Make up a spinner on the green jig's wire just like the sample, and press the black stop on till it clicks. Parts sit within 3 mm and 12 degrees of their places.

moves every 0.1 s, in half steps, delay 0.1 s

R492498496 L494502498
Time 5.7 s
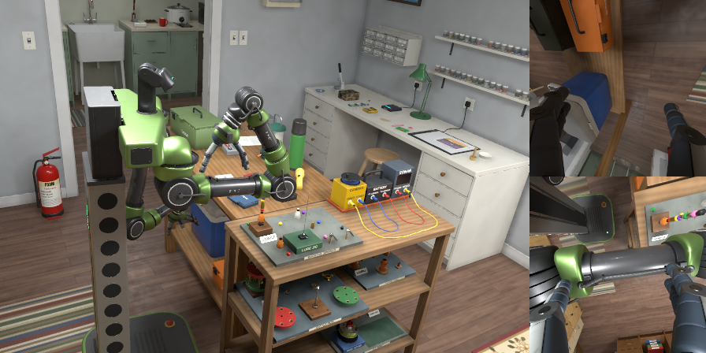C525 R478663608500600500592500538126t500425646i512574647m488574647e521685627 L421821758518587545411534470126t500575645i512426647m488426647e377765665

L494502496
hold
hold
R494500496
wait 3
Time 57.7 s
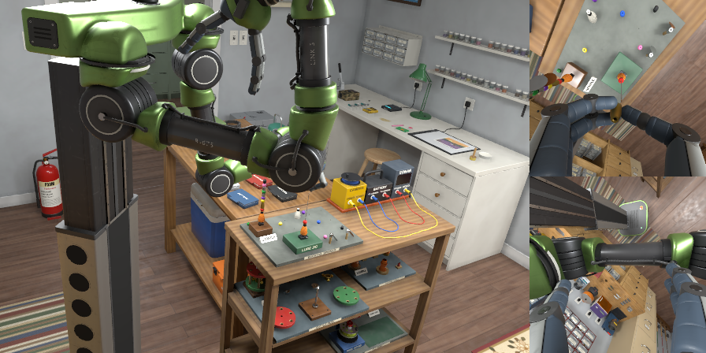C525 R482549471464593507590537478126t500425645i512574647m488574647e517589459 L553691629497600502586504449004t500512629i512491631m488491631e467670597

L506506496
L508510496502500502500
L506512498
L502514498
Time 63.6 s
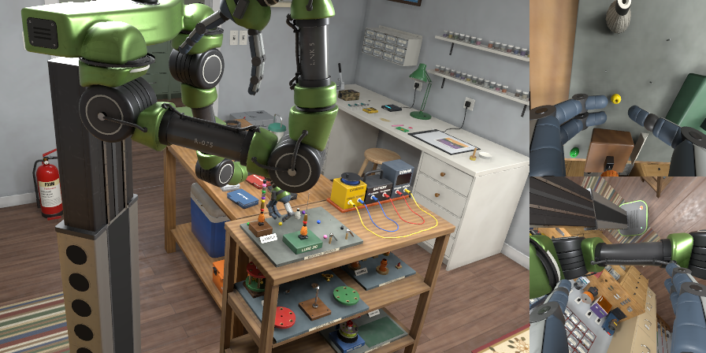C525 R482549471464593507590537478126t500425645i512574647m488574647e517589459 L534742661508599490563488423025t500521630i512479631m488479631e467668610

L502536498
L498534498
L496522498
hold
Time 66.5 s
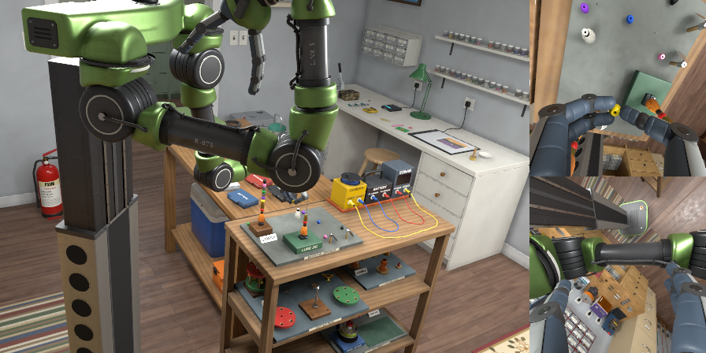C525 R482549471464593507590537478126t500425645i512574647m488574647e517589459 L546713649508599492570489429004t500510629i512489630m488489630e465670603

L525394449498492498500
L526406437500492500500
L524424425500492500500
L518454424500492500500
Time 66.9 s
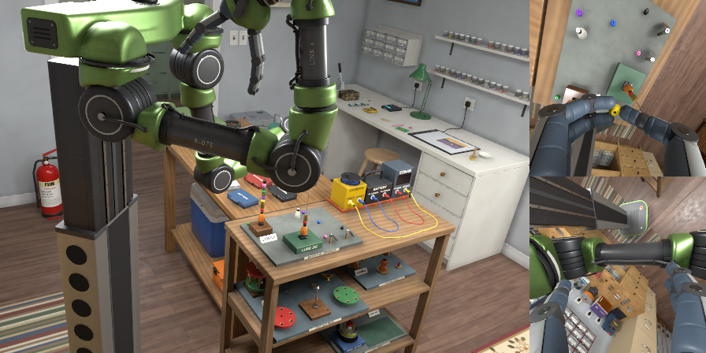C525 R482549471464593507591537478126t500425645i512574647m488574647e517589459 L550695639509599492573488433004t500510629i512489630m488489630e467670601

L512482436
L505498460
hold
hold
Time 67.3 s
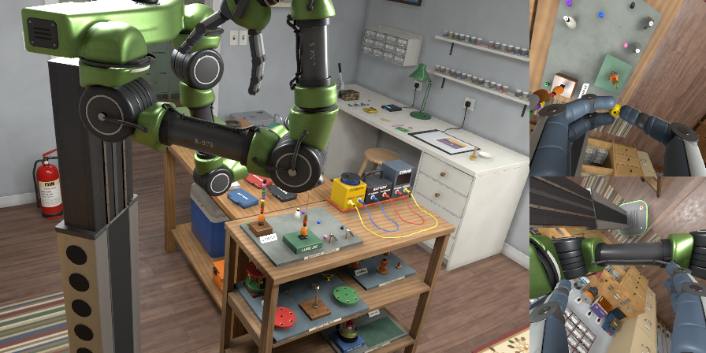C525 R482549471464593507590537478126t500425645i512574647m488574647e517589459 L553691629509599493575488435004t500510629i512489630m488489630e465670598

hold
hold
L496500498
hold
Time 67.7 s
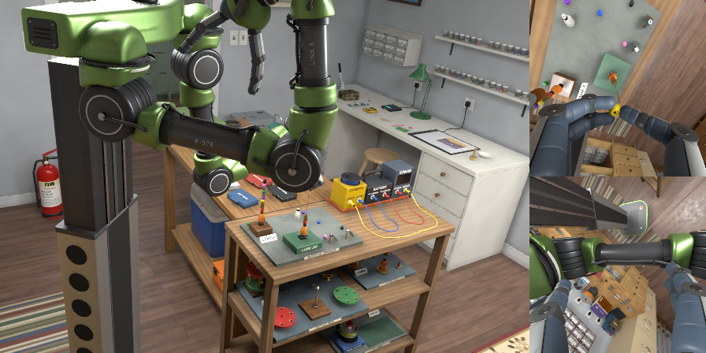C525 R482549471464593507591537478126t500425645i512574647m488574647e517589459 L553691630509599492575488435004t500510629i512489630m488489630e465670598

L494500496
hold
hold
hold
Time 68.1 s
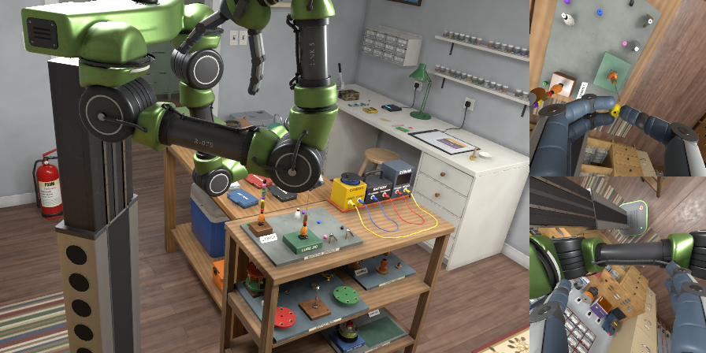C525 R482549471464593507591537478126t500425645i512574647m488574647e517589459 L553691629509599492575488435004t500510629i512489630m488489630e465670598

L504504496502500502500
L508506492504500506500
L510508492
L506510494
L502514496
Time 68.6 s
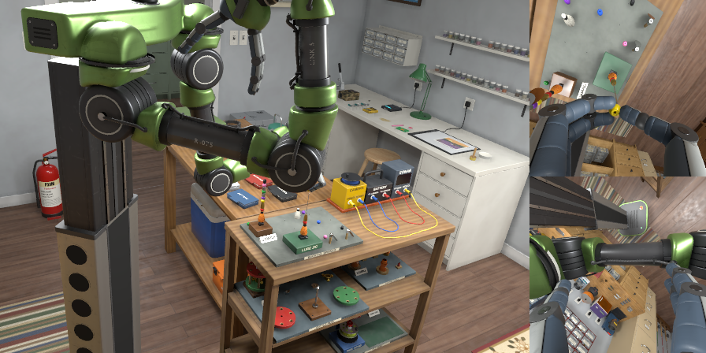C525 R482549471464593507591537478126t500425645i512574647m488574647e517589459 L555692629507600494575491435004t500510629i512489630m488489630e467670598

L498516498
L496520498
L494524498
L496538498
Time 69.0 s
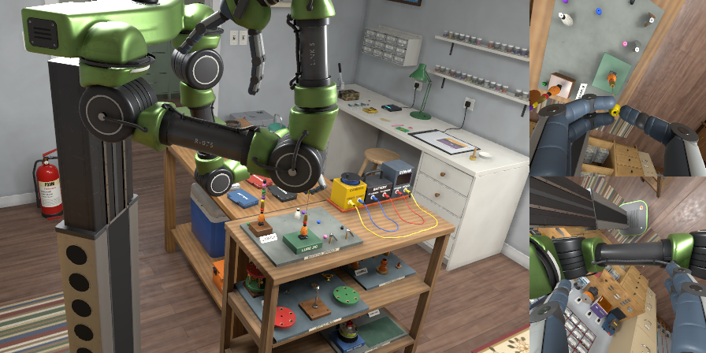C525 R482549471464593507591537478126t500425645i512574647m488574647e517589459 L555695628507600494575491435004t500510629i512489630m488489630e466670598

L496554498
L498572498
L496580498
L496574498
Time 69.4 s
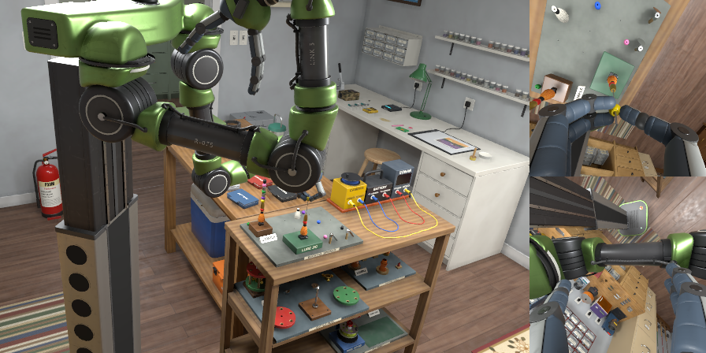C525 R482549471464593507591537478126t500425645i512574647m488574647e517589459 L555704628506600494575491435004t500510629i512489630m488489630e464671596

L496560498t500498499m500503498
L496536498
hold
L496504498
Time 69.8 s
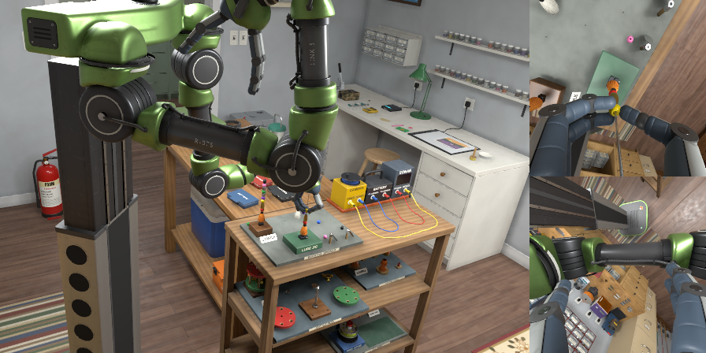C525 R482549471464593507591537478126t500425645i512574647m488574647e517589459 L555714628506600494575491435004t500510629i512489630m488489630e462671595

hold
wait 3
L498500500
hold
hold
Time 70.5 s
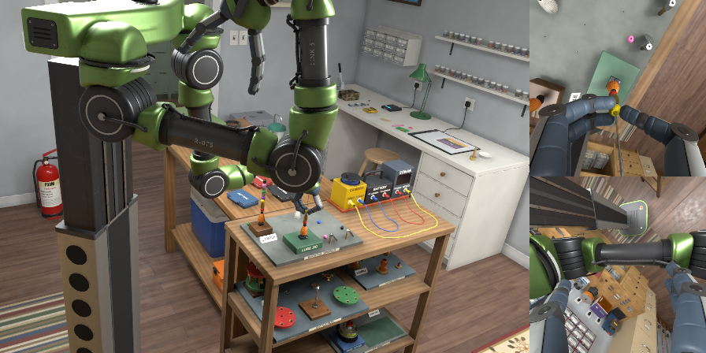C525 R482549471464593507591537478126t500425645i512574647m488574647e517589459 L555714628507600494575491435004t500510629i512489630m488489630e462671595

hold
Lt500499500i500501500m500501500
Lt500499500i500501500m500501500
Lt500502500i500498500m500498500
Lt500503500i500497500m500497500
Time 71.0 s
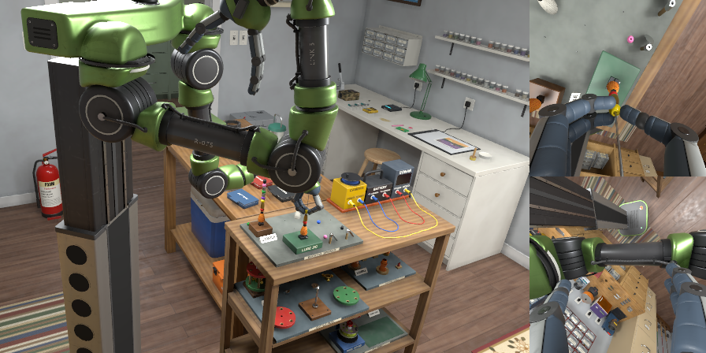C525 R482549471464593507591537478126t500425645i512574647m488574647e517589459 L555714628507600494575491435005t500511630i512489630m488489630e462671595

Lt500504500i500495500m500496500
Lt500509500i500492500m500492500
Lt500512500i500489500m500489500
hold
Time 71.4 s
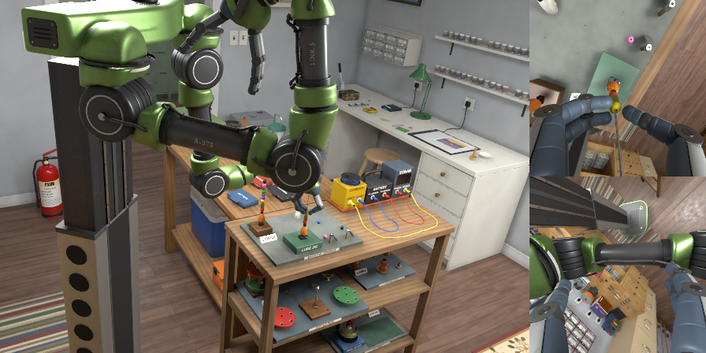C525 R482549471464593507590537478126t500425645i512574647m488574647e517589459 L555714629507600494575491435018t500518630i512483630m488483630e462671595

hold
hold
hold
hold
hold
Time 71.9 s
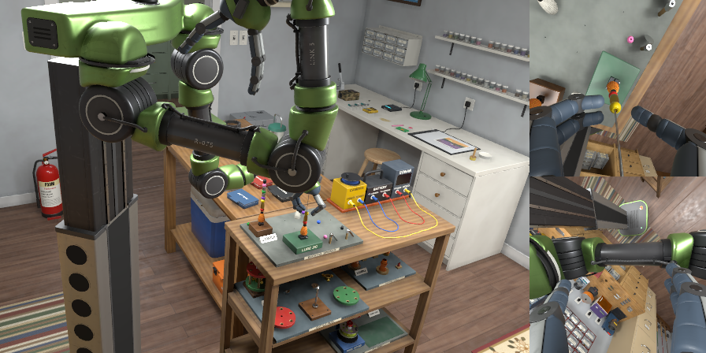C525 R482549471464593507591537478126t500425645i512574647m488574647e517589459 L555714629507600494575491435033t500525630i512475631m488476630e462671595

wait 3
L494490500
L492470502
L490446504
L492426502
L496414500
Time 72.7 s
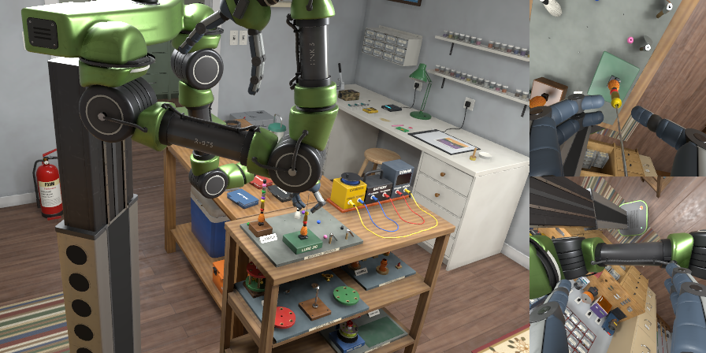C525 R482549471464593507590537478126t500425645i512574647m488574647e517589459 L554708629507600494575491435033t500525630i512475631m488476630e463671596

L498406498
L510412512
L529428535500504502500
L552446561502508502500
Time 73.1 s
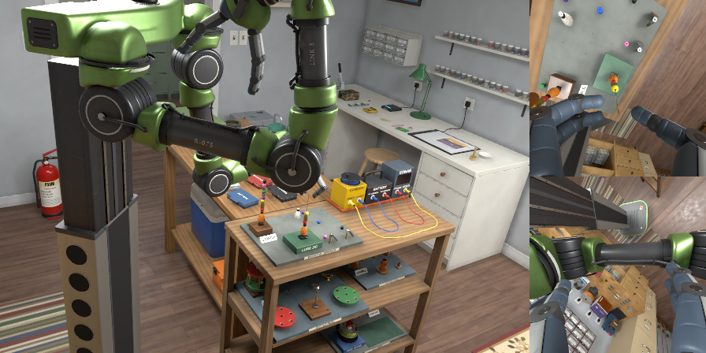C525 R482549471464593507591537478126t500425645i512574647m488574647e517589459 L555693630507600494575491435033t500525630i512475631m488476630e469669600

L568460576502510502500
L576470582502510502500
L578472584502510502500
L576472582504510502500
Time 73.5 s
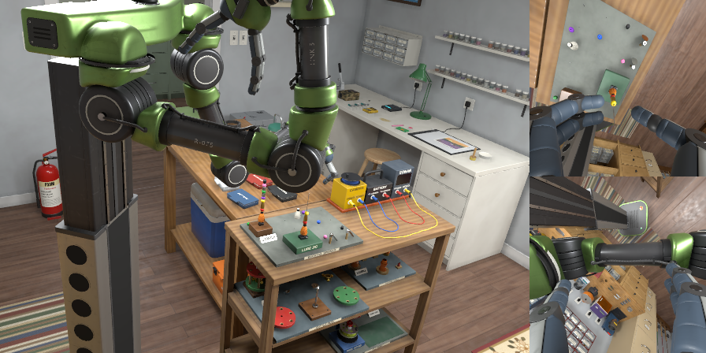C525 R482549471464593507590537478126t500425645i512574647m488574647e517589459 L567686644505600494572493431033t500525630i512475631m488476630e485662613

L574472580504510500500
L564474570504508500500
L549476555
L529480537
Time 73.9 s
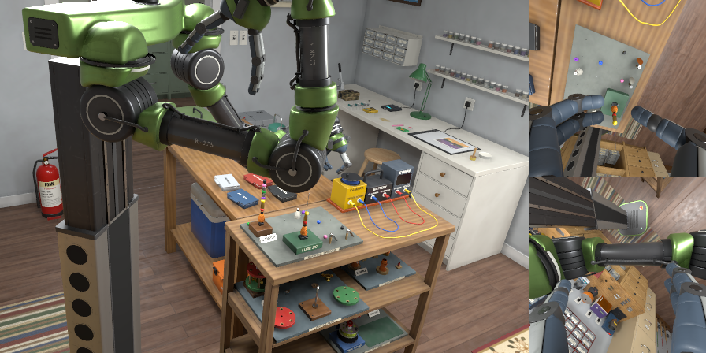C525 R482549471464593507591537478126t500425645i512574647m488574647e517589459 L581681658503600496568495427033t500525630i512475631m488476630e498652623

L512488518
hold
hold
hold
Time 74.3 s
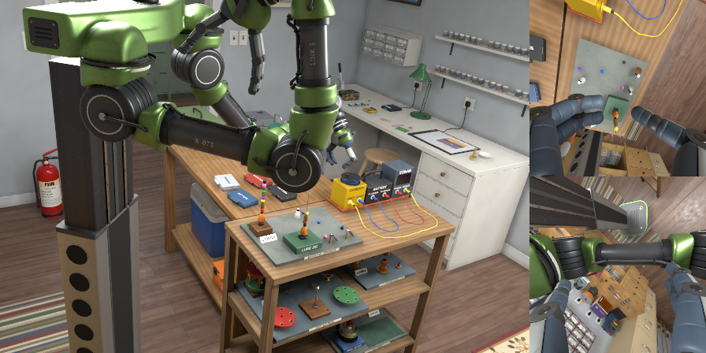C525 R482549471464593507591537478126t500425645i512574647m488574647e517589459 L584680661503600496567495426033t500525630i512475631m488476630e500649625

hold
B502504498
B508514494
B516527489
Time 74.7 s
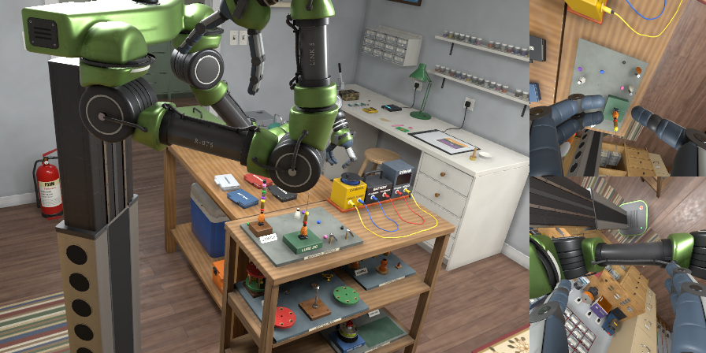C525 R482549471464593507590536478126t500425645i512574647m488574647e518589460 L584679661503600497567495426033t500525630i512475631m488476630e502649626

B521535485
B521536485
B517529488
B509516494
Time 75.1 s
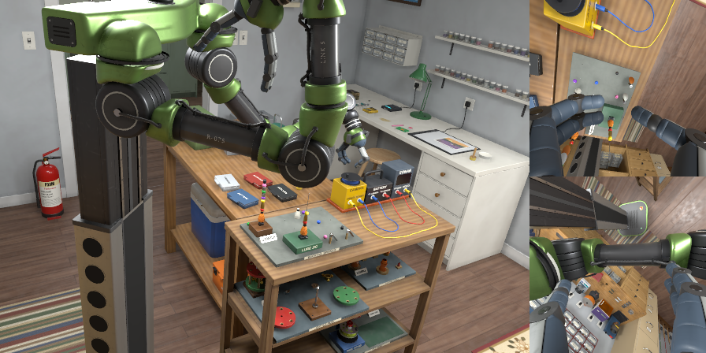C525 R492549482464593508589537474126t500425645i512574647m488574647e526589468 L601681667503600496564495424033t500525630i512475631m488476630e517649634

hold
hold
hold
hold
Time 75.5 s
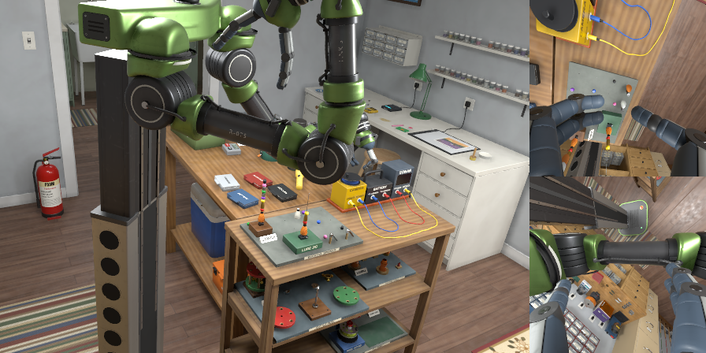C525 R493549483464593508589537474126t500425645i512574647m488574647e525589464 L603683667500600494564496423033t500525630i512475631m488476630e515652633

hold
L522498517
hold
hold
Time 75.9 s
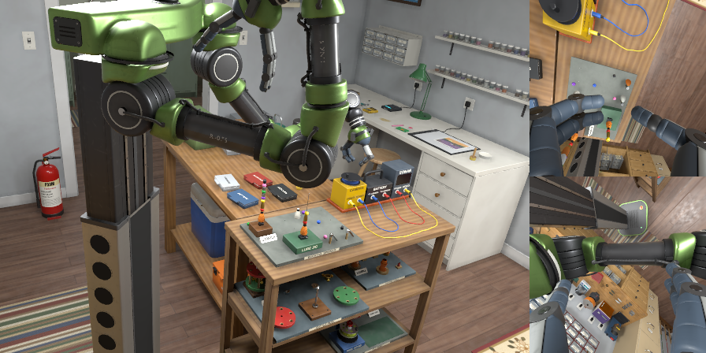C525 R489549480465593509589536474126t500425645i512574647m488574647e526589469 L601678665504600497564495423033t500525630i512475631m488476630e518649635

hold
hold
hold
R478502487500500498500 L470506493t500497500i500502500m500502500 B500500500
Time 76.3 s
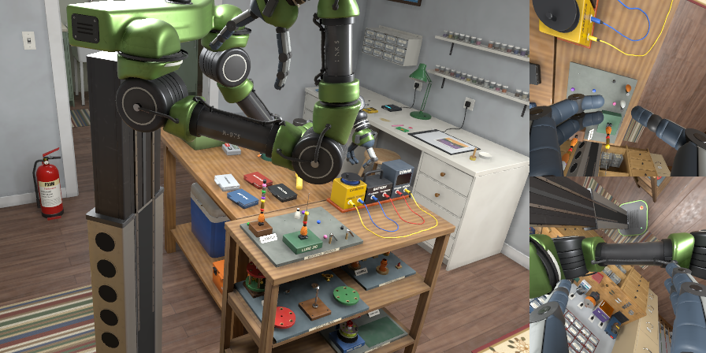C525 R494549483464593508589537474126t500425645i512574647m488574647e526589467 L604680668503600496564495423033t500525630i512475631m488476630e517650634

R488502498500500500500 L462532507t500497499m500501500
L451568525t500492496i500506498m500506498
L443594535t500498499i500501500m500501500
L431604534t500492497i500506498m500506498
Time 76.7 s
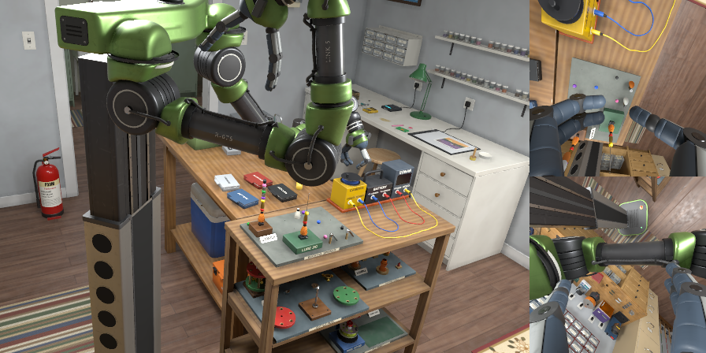C525 R491549482464593508589537474126t500425645i512574647m488574647e527590469 L597686669503600496564495423024t500520628i512479630m488479630e512653634

L421600530t500501502i500501501m500501501
L415594526t500497500i500503500m500503500
L413594524t500504502i500499501m500499501
L417596526m500499501
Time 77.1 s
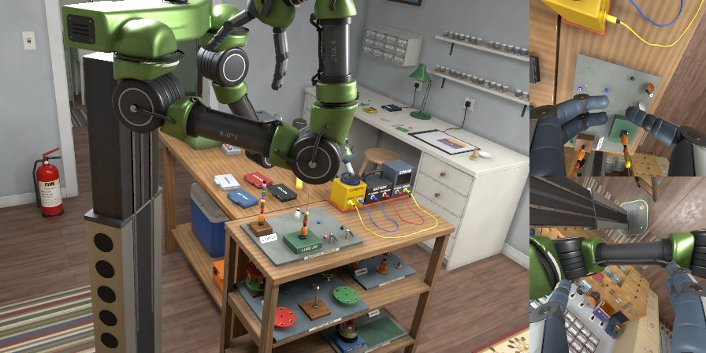C525 R493549483464593508589537474126t500425645i512574647m488574647e527590469 L585704675503600496564495423019t500518628i512481630m488481630e502660632

L421600528
R500502500 L423602532
L423602532500502498500
L423598530
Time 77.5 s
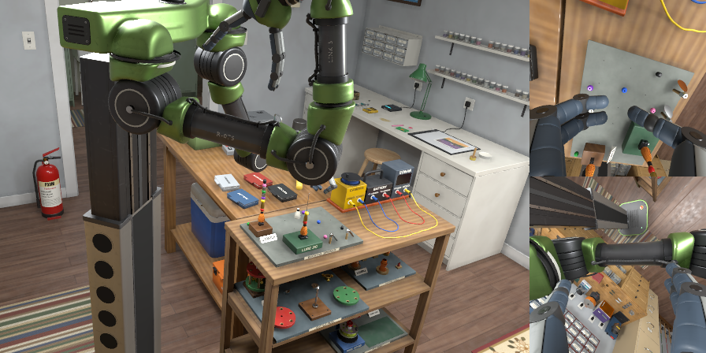C525 R492549482464593508589537474126t500425645i512574647m488574647e527590469 L571722680503600496564495423023t500521629i512480630m488480631e495662631

L425594526
L440582516502500500500
L460564509
L480540503
